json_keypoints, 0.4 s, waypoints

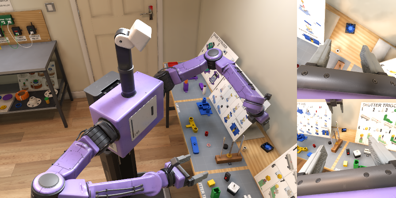R 439 -70 296, 39 89 -24, 92 -37 11, 94. L 562 376 235, 21 44 -87, 90 -44 0, 66. Base. Camera 657 -604 1119, -49 59 -64, 80 60 -5
{"right": {"points": [393.1, -176.4, 325.0, 386.8, -48.4, 290.0, 492.0, -90.7, 302.2]}, "left": {"points": [536.3, 323.7, 339.6, 600.2, 357.2, 234.5, 523.0, 395.1, 234.8]}, "base": [0.0, 0.0, 0.000]}

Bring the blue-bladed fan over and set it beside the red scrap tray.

{"right": {"points": [393.5, -176.3, 324.9, 387.2, -48.3, 289.9, 492.4, -90.5, 302.0]}, "left": {"points": [588.5, 383.9, 189.6, 652.7, 417.3, 84.6, 575.6, 455.4, 84.8]}}
